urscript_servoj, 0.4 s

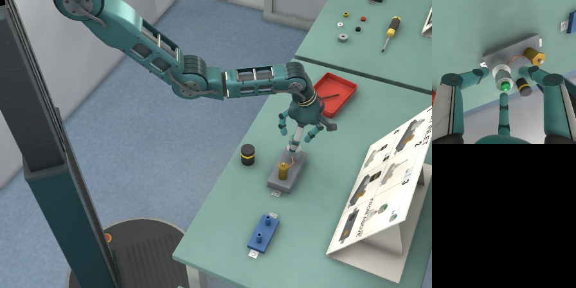R joints 14 32 60 5 -64 168, 562 -117 108, -21 1 -98, -98 6 21, 62, tips 0 -39 153, 34 20 153, -34 20 152. Torso joints 830. Base. Camera 85 -1066 1272, 16 65 -75, 95 -30 -5
servoj([0.2448, 0.5642, 1.0385, 0.0941, -1.1225, 2.9387])
rq_move(148)
set_thumb([0.000, -0.039, 0.153])
set_index([0.034, 0.020, 0.153])
set_middle([-0.034, 0.020, 0.152])
set_torso([0.830])
set_base([0.000, 0.000, 0.0000])

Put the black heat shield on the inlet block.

servoj([0.2492, 0.5228, 1.2193, 0.1235, -1.2450, 2.8946])
set_index([0.034, 0.019, 0.153])
